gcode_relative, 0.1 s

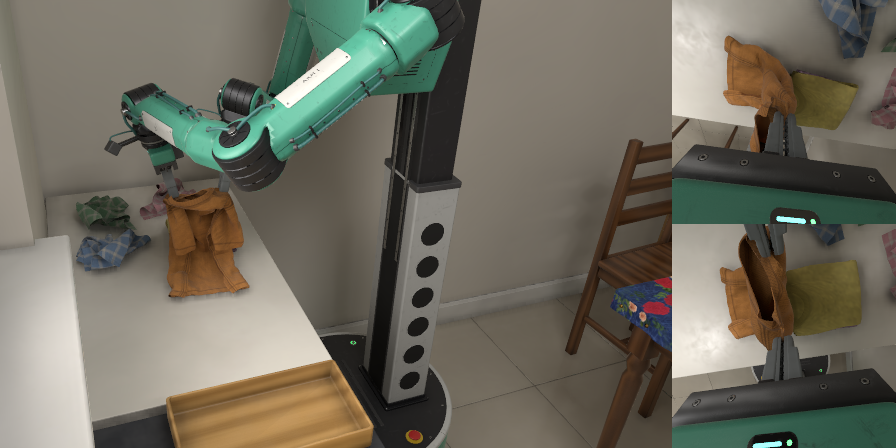R 369 -44 976, 21 -1 -98, 0 -100 1, 2. L 483 -50 973, -21 2 -98, -1 -100 -1, 3. Base. Camera 680 1265 1633, -36 -79 -49, -92 38 7

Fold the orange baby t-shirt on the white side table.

T1 G91 G1 X-1.5 Y-6.6 Z2.6
T2 G91 G1 X-1.7 Y-6.7 Z2.4 A0.0 B0.0 C0.0 S2.2
